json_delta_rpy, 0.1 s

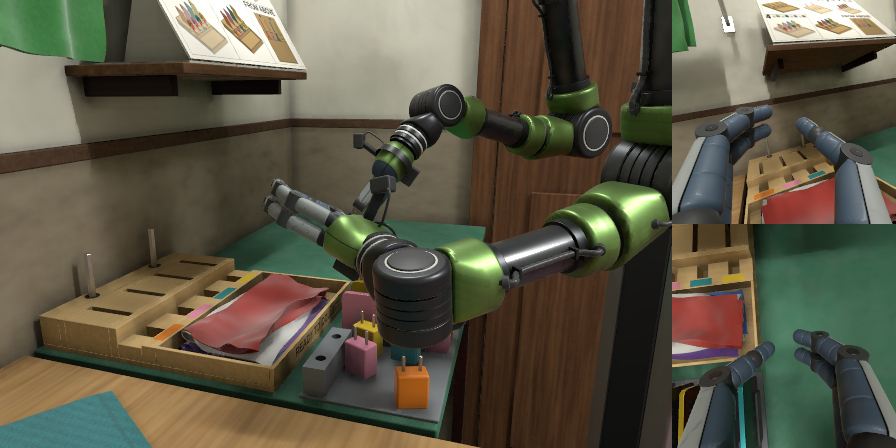R 397 -86 134, 53 -15 -84, -27 -96 0, 20, tips 0 -19 146, 12 18 147, -12 18 147. L 472 180 221, 79 -50 34, -43 -86 -27, 26, tips 0 22 146, 12 -21 146, -12 -21 147. Base. Camera 358 815 350, 8 -97 -25, -100 -8 -1

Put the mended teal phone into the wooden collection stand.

{"base": {"forward": -18.3, "left": 19.5, "turn_left": 0.3}}
